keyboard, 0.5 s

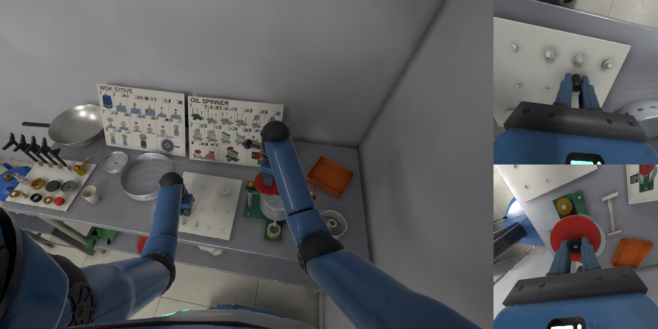R 78 707 451, 0 100 1, 33 -1 94, 24. L -252 917 423, 0 100 -1, -98 0 18, 18. Base. Camera 951, 0 81 58, 100 0 0

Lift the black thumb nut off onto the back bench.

R> r1 s1 q61 x24 L> x18
